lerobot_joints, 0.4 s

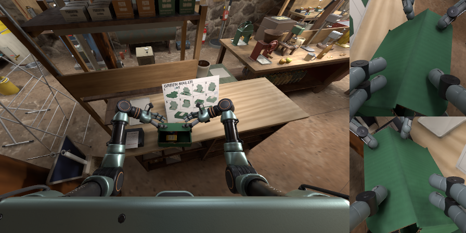R joints 18 3 88 59 -100 38, 512 -64 1047, -1 82 -57, 91 -23 -35, 47, tips 0 -33 145, 12 32 147, -12 32 147. L joints 17 3 90 59 -99 39, 508 65 1046, 1 -82 -58, -90 -26 35, 48, tips 0 33 145, 12 -32 147, -12 -32 147. Torso joints 865. Base. Head 0 53. Camera 128 0 1618, 60 0 -80, 0 -100 0
{"right_j1.pos": 18.5, "right_j2.pos": 3.0, "right_j3.pos": 88.2, "right_j4.pos": 59.4, "right_j5.pos": -99.8, "right_j6.pos": 38.4, "right_grip.pos": 38, "right_thumb_x.pos": 0.0, "right_thumb_y.pos": -32.5, "right_thumb_z.pos": 145.5, "right_index_x.pos": 11.5, "right_index_y.pos": 31.8, "right_index_z.pos": 146.8, "right_middle_x.pos": -11.5, "right_middle_y.pos": 32.1, "right_middle_z.pos": 146.9, "left_j1.pos": 17.2, "left_j2.pos": 3.0, "left_j3.pos": 90.0, "left_j4.pos": 58.8, "left_j5.pos": -99.1, "left_j6.pos": 39.5, "left_grip.pos": 38, "left_thumb_x.pos": 0.0, "left_thumb_y.pos": 33.0, "left_thumb_z.pos": 145.4, "left_index_x.pos": 11.5, "left_index_y.pos": -32.0, "left_index_z.pos": 146.5, "left_middle_x.pos": -11.5, "left_middle_y.pos": -32.4, "left_middle_z.pos": 146.9, "t1.pos": 865.3, "forward.pos": 0.0, "left.pos": 0.0, "turn_left.pos": 0.0, "pan.pos": 0.0, "tilt.pos": 53.1}

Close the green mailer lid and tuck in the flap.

{"right_j1.pos": 21.0, "right_j2.pos": 9.4, "right_j3.pos": 85.0, "right_j4.pos": 65.4, "right_j5.pos": -102.0, "right_j6.pos": 22.2, "right_grip.pos": 26, "right_thumb_x.pos": 0.0, "right_thumb_y.pos": -25.5, "right_thumb_z.pos": 144.3, "right_index_x.pos": 11.5, "right_index_y.pos": 24.7, "right_index_z.pos": 145.6, "right_middle_x.pos": -11.5, "right_middle_y.pos": 25.0, "right_middle_z.pos": 145.7, "left_j1.pos": 20.0, "left_j2.pos": 9.4, "left_j3.pos": 86.7, "left_j4.pos": 64.9, "left_j5.pos": -101.6, "left_j6.pos": 23.4, "left_grip.pos": 24, "left_thumb_x.pos": 0.0, "left_thumb_y.pos": 25.0, "left_thumb_z.pos": 145.4, "left_index_x.pos": 11.5, "left_index_y.pos": -24.9, "left_index_z.pos": 146.5, "left_middle_x.pos": -11.5, "left_middle_y.pos": -24.0, "left_middle_z.pos": 146.9, "t1.pos": 865.3, "forward.pos": 0.1, "left.pos": -0.1, "turn_left.pos": 0.0, "pan.pos": -0.1, "tilt.pos": 53.1}
